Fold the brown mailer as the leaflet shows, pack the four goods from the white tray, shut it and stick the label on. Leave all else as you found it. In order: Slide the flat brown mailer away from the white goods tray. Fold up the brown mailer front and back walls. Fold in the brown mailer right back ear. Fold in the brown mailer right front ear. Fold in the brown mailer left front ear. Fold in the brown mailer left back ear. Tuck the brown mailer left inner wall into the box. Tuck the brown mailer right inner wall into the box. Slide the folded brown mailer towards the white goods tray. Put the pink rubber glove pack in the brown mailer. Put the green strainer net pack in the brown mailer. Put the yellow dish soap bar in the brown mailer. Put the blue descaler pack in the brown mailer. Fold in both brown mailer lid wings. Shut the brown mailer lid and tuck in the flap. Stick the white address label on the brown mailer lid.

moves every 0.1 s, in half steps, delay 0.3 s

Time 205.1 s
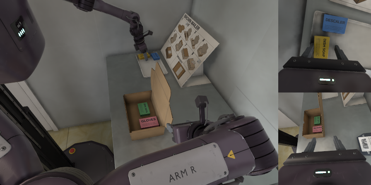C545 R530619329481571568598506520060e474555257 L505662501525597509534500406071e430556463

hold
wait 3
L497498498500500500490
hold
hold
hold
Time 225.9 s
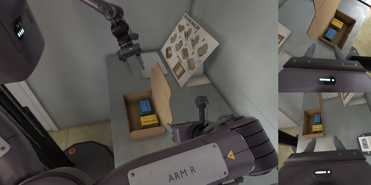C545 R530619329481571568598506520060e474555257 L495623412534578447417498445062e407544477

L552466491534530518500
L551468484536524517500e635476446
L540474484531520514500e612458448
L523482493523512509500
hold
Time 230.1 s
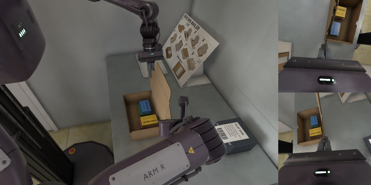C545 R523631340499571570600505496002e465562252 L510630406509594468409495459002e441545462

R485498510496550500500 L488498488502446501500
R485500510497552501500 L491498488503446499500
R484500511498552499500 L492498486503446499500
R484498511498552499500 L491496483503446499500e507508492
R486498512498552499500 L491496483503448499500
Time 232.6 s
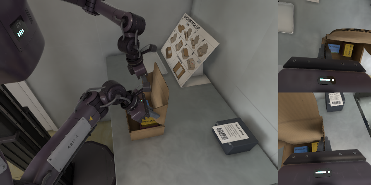C545 R515630347569572511515500401002e438587264 L504629396531595508526500403002e443557453

hold
hold
R498498499
hold
R497500498501500498500 L498498499499500497500
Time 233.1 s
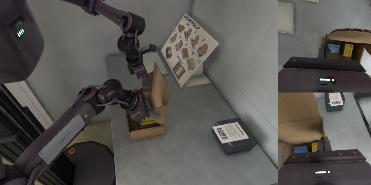C545 R515631347569572511515500401002e428592270 L504629396531595508525500403002e443557453

R494502499502500492500 L494500499501500491500
R488504497502500485500 L488504497503500483500
R480508495505500475500 L480508495505502475500
R475512495507498469500 L475510495507502469500
R475512495505498468500 L474512494508504467500e471486534
R480512495505496468500 L478512494508504467500e496460530
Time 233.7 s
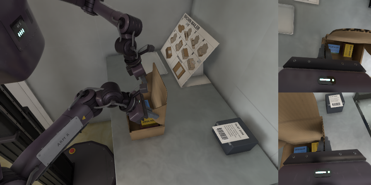C545 R513631347575565512516500401002e426591267 L503630396540591510525500403002e439558456

R483514497503496472500 L481512493506504471500e523444516
R488514497502496473500 L484512492506504474500e549440496
R488512497504496474500 L486512496505504475500e565442473
R488510497502496478500 L486510496505504480500
R489508498500496484500 L491506499505504484500
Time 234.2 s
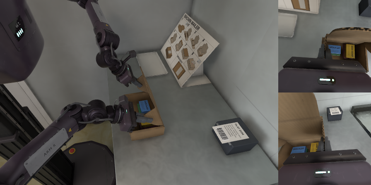C545 R508635345590540517519500402002e421590264 L497634395564575514522500402002e440548461

R492504498501498491500 L495502501
hold
L497500501499500497500
hold
hold
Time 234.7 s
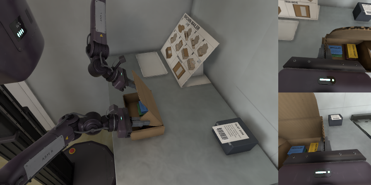C545 R506637345594526521522499402002e420590265 L495636395575565515519501402002e453539453

L499498497500498500522
hold
L498498499
hold
hold
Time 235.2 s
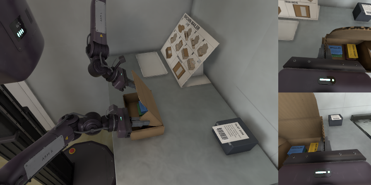C545 R506637345594526521522499402002e420590265 L495636395575565515519501402002e452540453

hold
L494496499
L483486497
L471474494
L454460491500502500500
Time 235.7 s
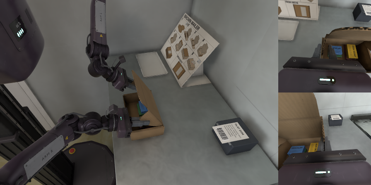C545 R506637345594526521522499402002e420590265 L495636395575565515519501402024e453540453

L449450493503508502508
L465452505507522511500
L484456519514536520516
L495456527518546525500
L500458528519550527523e377496585
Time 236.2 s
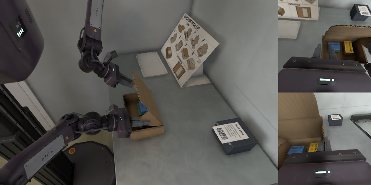C545 R506637345594526521522499402002e420590265 L485627393574566512514503401024e451531457

R497500501501500498500 L504460528518552529500e416480547
R498500499 L509460524519552530505e470460519
L516462512522552529500e509456496
L522464506522550529500e535452484
L527464498519550530500e546450474
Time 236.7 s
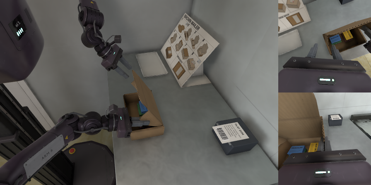C545 R506637345594526521522499402002e420591265 L485615400557582494467516407051e427524474

L530462492519550530504
L531464488520550528500
L530466485519548527500
L530474476517546526500
L528484461516540524500
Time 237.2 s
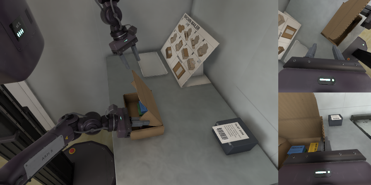C545 R506637345594526521522499402002e420591265 L492605401528595490423516438055e439512467

L524500437513532517500e576484412
L518514422509526512500e569494408
L513518431508518510500
L509512450506510506500
L504504474501504503500
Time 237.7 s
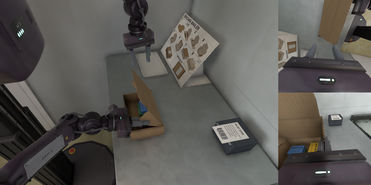C545 R506637345594526521522499402002e420590265 L500602390504600497404503472055e459507446

hold
hold
hold
hold
hold
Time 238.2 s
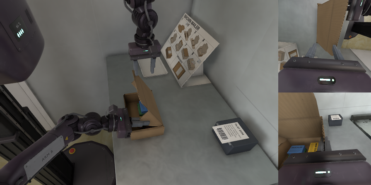C545 R506637345594526521522498402002e420590265 L502604382500600500402500479055e463507438

L500500500
L500500500
hold
hold
L498508499500502500500
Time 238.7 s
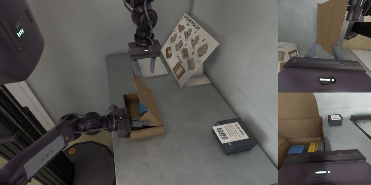C545 R506637345594526521522499402002e420590265 L502604382500600500402500479055e463508438

L500516500
L498524499501504498500
L492528498
L481526496500502496500
L474524496501500494500
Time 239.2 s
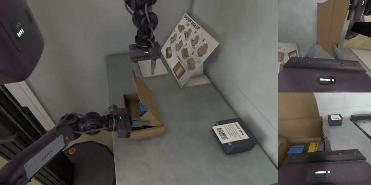C545 R506637345594526521522499402002e420590265 L502608381500600500402500481055e464509438

R500498500 L473528495502500492500
L476536497502500492504
L487540499501500491500
L496540500501500491497
L505538503502500492500e506514490
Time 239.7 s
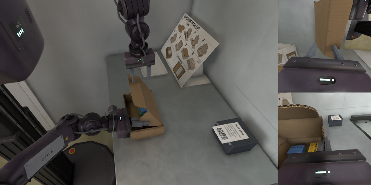C545 R506637345595525521522499402002e420591265 L497615380506600501402507482055e464513439

L510538503501500494481
L511532504
L510524503501500498473
L505514503
L496508500501500498490
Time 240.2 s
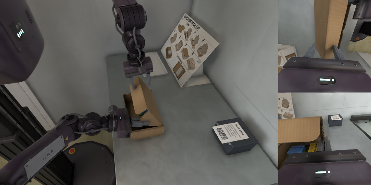C545 R507637344595526520521497402002e420591265 L499624381511599502402511482037e465517437

L493506500499500497490
L491506499
L493506500499500502500
hold
hold
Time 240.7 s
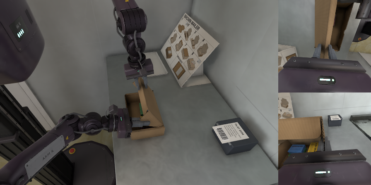C545 R506637344595525520521498402002e420591266 L500624381513599502403513482023e465518437

L493506500499500502504
R496498502502498501518 L493504500
L496500500500500500500
R488496500 L498498499
R473492495 L498498499500500500504
R452484490500498500519 L500498500500500500497
R439482477494498499500
R452480467481494496504 L496502500500500496500
